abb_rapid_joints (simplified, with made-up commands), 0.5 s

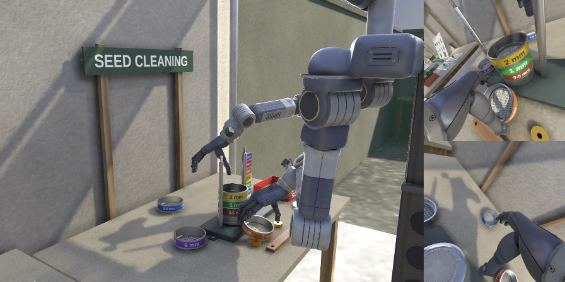R joints 27 76 -95 87 49 -58 50, 566 -43 170, 0 -1 -100, 94 34 0, 96, tips 15 -19 119, 21 112 120, 4 112 122, -13 113 118, -28 111 98. L joints -32 7 -36 95 -42 -107 104, 346 3 60, 20 0 -98, -70 -70 -14, 96, tips 15 18 120, 21 -108 123, 4 -113 122, -12 -113 118, -28 -111 98. Torso joints 610. Base. Camera -150 999 561, 55 -81 -21, -83 -56 0
T_ROB_R: MoveAbsJ [27.5,76.5,-94.8,86.6,48.9,-58.2,49.8], v10, fine, tool0;
T_ROB_R: g_MoveTo 96.0;
T_ROB_R: Set_thumb [14.8,-18.7,119.4];
T_ROB_R: Set_index [20.9,111.9,120.1];
T_ROB_R: Set_middle [3.9,112.4,121.7];
T_ROB_R: Set_ring [-12.8,112.9,118.2];
T_ROB_R: Set_little [-28.1,110.7,97.9];
T_ROB_L: MoveAbsJ [-31.7,7.5,-36.0,94.5,-42.4,-107.2,103.7], v10, fine, tool0;
T_ROB_L: g_MoveTo 96.0;
T_ROB_L: Set_thumb [14.8,18.4,119.5];
T_ROB_L: Set_index [20.5,-108.3,123.1];
T_ROB_L: Set_middle [3.6,-112.9,121.5];
T_ROB_L: Set_ring [-12.3,-112.9,118.3];
T_ROB_L: Set_little [-28.4,-110.6,97.9];
Set_torso [610.3];
Set_base [0.0,0.0,0.0];

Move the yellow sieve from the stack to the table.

T_ROB_R: MoveAbsJ [24.7,74.6,-96.7,99.9,39.3,-70.4,68.9], v200, fine, tool0;
T_ROB_R: Set_thumb [15.0,-19.0,119.0];
T_ROB_R: Set_middle [4.0,113.2,121.3];
T_ROB_R: Set_ring [-12.8,112.6,118.1];
T_ROB_R: Set_little [-27.7,110.7,97.3];
T_ROB_L: MoveAbsJ [-31.3,6.0,-35.6,91.1,-41.9,-103.0,106.4], v60, fine, tool0;
T_ROB_L: Set_thumb [14.8,16.0,121.1];
T_ROB_L: Set_index [20.8,-104.6,124.3];
T_ROB_L: Set_middle [3.6,-103.5,125.1];
T_ROB_L: Set_ring [-12.2,-102.1,121.7];
T_ROB_L: Set_little [-27.5,-99.1,105.3];
